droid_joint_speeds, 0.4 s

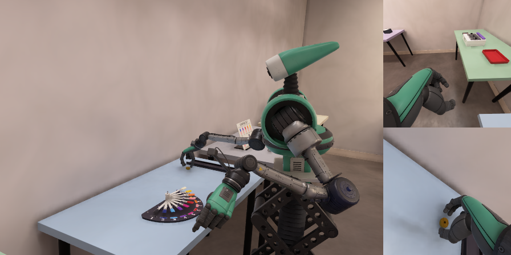R joints 30 33 -5 62 26 -52 9, 587 -470 33, 0 0 -100, 95 -30 0, 39, tips 15 20 124, 24 73 125, 6 74 125, -10 41 66, -22 39 60. L joints -39 22 58 135 24 -74 84, 261 583 220, 54 1 -84, 5 -100 2, 21, tips 15 -22 124, 15 -72 125, 7 -44 74, -9 -40 66, -21 -39 60. Torso joints 292. Base. Camera 65 1428 677, 25 -95 -20, -96 -27 4

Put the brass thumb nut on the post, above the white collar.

[0.01, 0.00, 0.01, -0.06, 0.01, 0.05, -0.02, 0.60, 0.000, 0.000, 0.000, 0.000, 0.000, 0.000, 0.000, 0.000, 0.000, 0.000, 0.000, 0.000, 0.000, 0.000, 0.000, 0.00, 0.00, 0.00, 0.00, 0.00, 0.00, 0.00, 0.77, 0.000, 0.000, 0.000, 0.000, 0.000, 0.000, 0.000, 0.000, 0.000, 0.000, 0.000, 0.000, 0.000, 0.000, 0.000, 0.000, 0.000, 0.000, 0.000]
